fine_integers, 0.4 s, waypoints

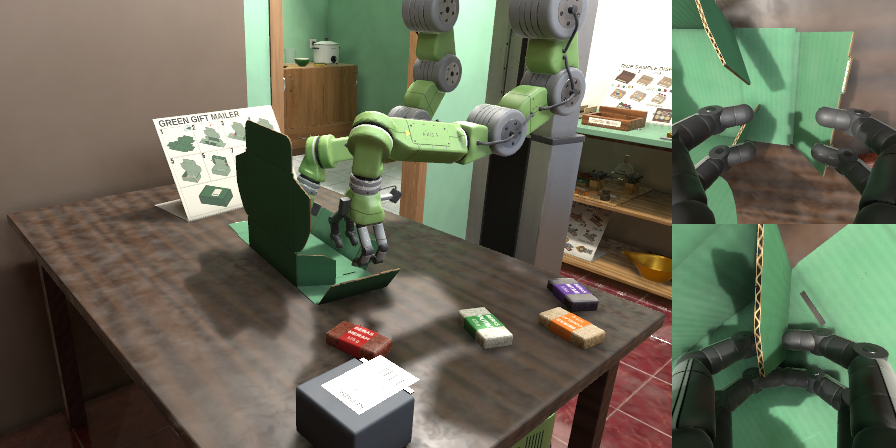R 542 -119 10, 44 -4 -90, -47 -86 -19, 0, tips 18 -9 131, 18 6 130, -18 4 129, -18 -6 129. L 495 177 91, 1 -17 -99, -6 98 -17, 48, tips 18 32 131, 18 -32 131, -18 -32 131, -18 33 131. Base. Camera 1002 1071 544, -43 -83 -35, -89 45 2
54164,-11879,956,-28803,7881,-6842,0,1797,-855,13132,1842,631,13003,-1842,395,12928,-1842,-556,12927,49459,17704,9076,-1004,31195,-2621,4826,1805,3221,13070,1842,-3206,13128,-1842,-3217,13110,-1842,3257,13111,0,0,0

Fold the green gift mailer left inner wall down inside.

54029,-11771,-308,-28678,7690,-6969,0,1860,899,11646,1842,-1978,10947,-1842,-1928,11005,-1842,1894,10998,49403,20386,4643,-986,31102,-3454,4818,1807,3228,13065,1842,-3197,13137,-1842,-3225,13101,-1842,3216,13166,-6,-13,-1
